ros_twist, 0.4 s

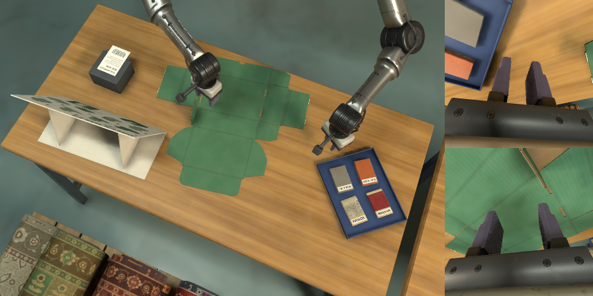R 520 -31 118, 0 0 -100, -28 -96 0, 50. L 482 418 85, 0 0 -100, -53 -85 0, 24. Base. Camera 1174 362 1449, -35 -18 -92, -44 90 -1

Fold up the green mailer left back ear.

right_twist: {linear: {x: 0.000, y: 0.000, z: 0.000}, angular: {x: 0.00, y: 0.00, z: 0.00}}
right_gripper: {position: 0.050}
left_twist: {linear: {x: -0.010, y: 0.122, z: -0.074}, angular: {x: 0.00, y: 0.01, z: -0.55}}
left_gripper: {position: 0.024}
cmd_vel: {linear: {x: 0.000, y: 0.000}, angular: {z: 0.000}}
